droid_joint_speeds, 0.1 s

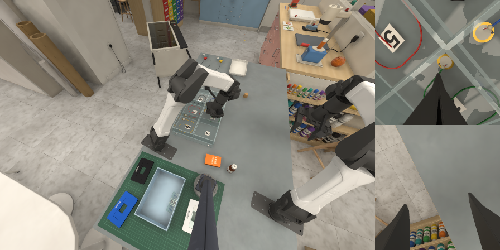R joints 0 27 72 83 88 2, 399 -293 117, -4 3 -100, 4 100 3, 75. L joints 32 31 90 73 95 -105, 388 165 21, -16 20 -97, 66 -70 -26, 0. Camera -99 34 632, 47 26 -84, 49 -87 0

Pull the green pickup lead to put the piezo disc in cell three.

[0.00, 0.00, 0.00, 0.00, 0.00, 0.00, 0.00, -0.01, -0.19, -0.21, 0.18, -0.04, -0.04, 1.00]
